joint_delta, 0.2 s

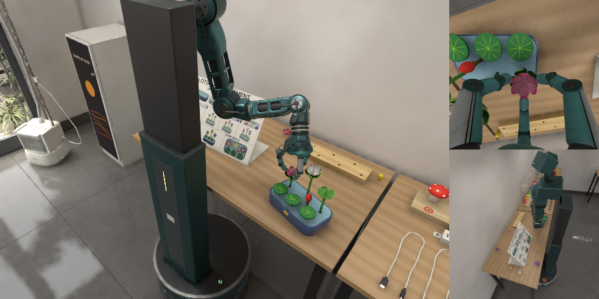R joints 71 7 101 -36 -90 -120, 135 -364 137, 0 1 -100, 73 68 0, 50, tips 0 -34 152, 28 16 152, -29 17 152. Torso joints 820. Base. Camera -657 -674 845, 62 50 -61, 63 -77 1

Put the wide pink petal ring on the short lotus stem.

R500501504500496497503t500498500i501501500m498501500
